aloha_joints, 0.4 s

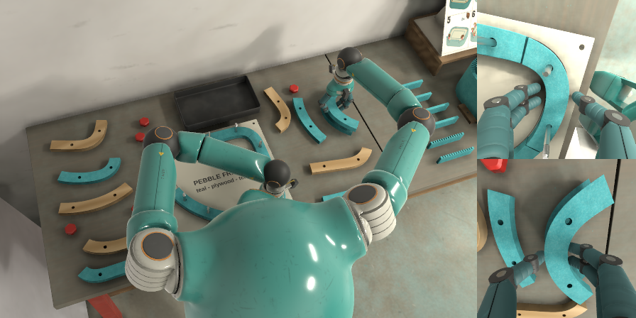R joints 69 66 -60 70 -95 82 -76, 542 -417 53, 0 0 -100, 7 -100 0, 31, tips 0 -24 145, 12 24 146, -12 24 146. L joints 93 11 -86 111 -104 82 -47, 229 -98 37, -1 0 -100, -97 -22 1, 48, tips 0 33 146, 12 -32 147, -12 -32 147. Torso joints 470. Base. Camera -304 185 1325, 49 -16 -86, -25 -97 4
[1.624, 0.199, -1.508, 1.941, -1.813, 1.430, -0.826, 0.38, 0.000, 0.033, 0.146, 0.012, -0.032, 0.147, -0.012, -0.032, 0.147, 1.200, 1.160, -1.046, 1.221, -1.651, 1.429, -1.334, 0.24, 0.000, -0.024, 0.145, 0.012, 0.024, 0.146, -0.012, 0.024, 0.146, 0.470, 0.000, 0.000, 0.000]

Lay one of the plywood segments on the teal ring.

[1.677, 0.310, -1.418, 2.022, -1.716, 1.477, -0.834, 0.38, 0.000, 0.033, 0.146, 0.012, -0.032, 0.147, -0.012, -0.032, 0.147, 1.289, 1.176, -1.025, 1.397, -1.634, 1.543, -1.085, 0.12, 0.000, -0.012, 0.141, 0.012, 0.014, 0.143, -0.012, 0.014, 0.144, 0.470, 0.000, 0.000, 0.000]
